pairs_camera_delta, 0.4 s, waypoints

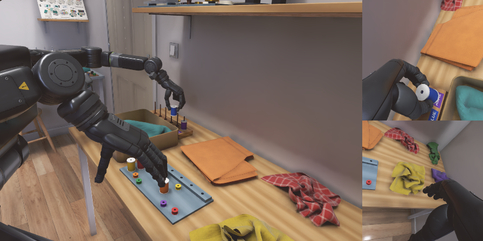R -100 109 484, -3 92 38, 99 -2 14, 96, tips 15 -12 123, 21 106 124, 4 106 125, -13 107 122, -28 104 102. L -32 -60 1182, -3 93 38, -99 -7 8, 24, tips 15 -24 125, 24 -64 126, 6 -64 125, -10 -41 60, -21 -41 54. Base. Camera 559, 3 -92 -38

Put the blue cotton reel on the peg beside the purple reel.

R: position x=+0 y=+0 z=+0 | L: position x=+16 y=-28 z=+80 rotation rx=+0.5 ry=-2.4 rz=-1.0 grip=-15 thumb thumb_x=+1 thumb_y=-6 thumb_z=-1 index index_x=-1 index_y=+5 index_z=-1 middle middle_x=+0 middle_y=+1 middle_z=-1 ring ring_x=+0 ring_y=+0 ring_z=+1 little little_x=+0 little_y=+0 little_z=+0 | base forward=+0 left=+0 turn_left=+0.0
